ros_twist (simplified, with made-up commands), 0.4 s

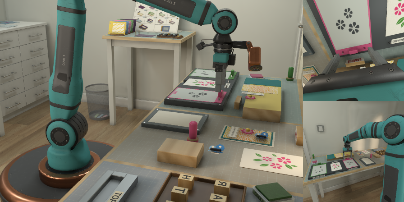R 367 526 69, 0 0 -100, -79 62 0, 86. Base. Camera 1437 -98 422, -90 30 -32, 32 95 0

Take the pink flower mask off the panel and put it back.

twist: {linear: {x: -0.116, y: -0.066, z: 0.092}, angular: {x: 0.00, y: 0.00, z: 0.00}}
gripper: {position: 0.110}
cmd_vel: {linear: {x: 0.000, y: 0.000}, angular: {z: 0.000}}
